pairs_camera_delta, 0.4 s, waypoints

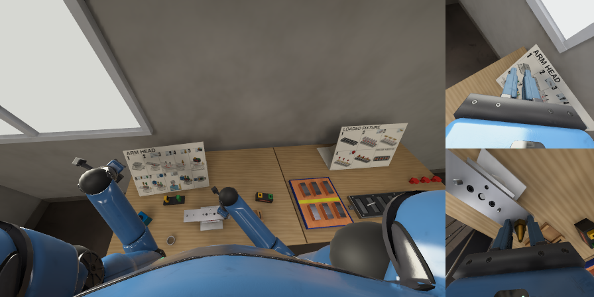R 21 322 754, 0 60 80, 60 -64 49, 33. L -461 88 643, -40 -4 92, 64 -72 25, 15. Base. Camera 893, 0 -60 -80

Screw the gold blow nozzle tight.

R: position x=+1 y=+0 z=+0 rotation rx=+0.0 ry=-24.7 rz=-32.7 | L: position x=+0 y=+0 z=+0 | base forward=+0 left=+0 turn_left=+0.0
